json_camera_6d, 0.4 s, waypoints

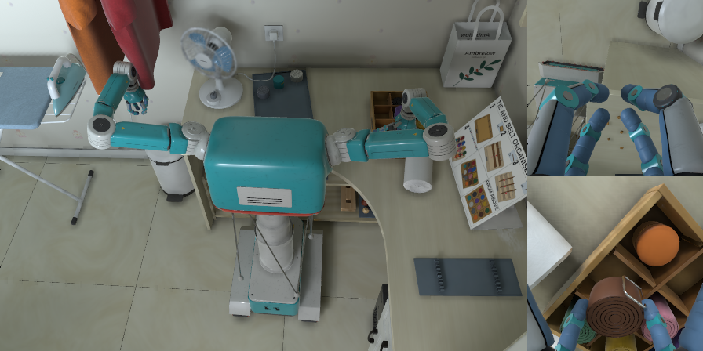R 544 -149 1922, -3 63 77, 12 -77 63, 126, tips 0 -105 99, 104 0 100, 0 45 124, -45 0 124. L -509 -271 1987, 6 59 81, -73 -52 44, 20, tips 0 17 123, 17 0 123, 0 -17 123, -17 0 123. Base. Camera 1621, -7 -58 -81
{"right": {"position": [0.544, -0.149, 1.922], "rotation": [-0.992, -0.111, 0.056, 0.121, -0.766, 0.631], "gripper": 0.126, "thumb": [0.000, -0.105, 0.099], "index": [0.104, 0.000, 0.100], "middle": [0.000, 0.045, 0.124], "ring": [-0.045, 0.000, 0.124]}, "left": {"position": [-0.509, -0.271, 1.987], "rotation": [-0.680, 0.616, -0.397, -0.731, -0.525, 0.437], "gripper": 0.020, "thumb": [0.000, 0.017, 0.123], "index": [0.017, 0.000, 0.123], "middle": [0.000, -0.017, 0.123], "ring": [-0.017, 0.000, 0.123]}, "base": [0.000, 0.000, 0.000]}

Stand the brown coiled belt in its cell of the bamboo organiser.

{"right": {"position": [0.547, -0.128, 1.954], "rotation": [-0.992, -0.111, 0.057, 0.122, -0.769, 0.627], "gripper": 0.121, "thumb": [0.000, -0.105, 0.099], "index": [0.105, 0.000, 0.099], "middle": [0.000, 0.032, 0.123], "ring": [-0.032, 0.000, 0.123]}, "left": {"position": [-0.509, -0.271, 1.987], "rotation": [-0.680, 0.617, -0.397, -0.731, -0.525, 0.437], "gripper": 0.020, "thumb": [0.000, 0.017, 0.123], "index": [0.017, 0.000, 0.123], "middle": [0.000, -0.016, 0.123], "ring": [-0.016, 0.000, 0.123]}, "base": [0.000, 0.000, 0.000]}
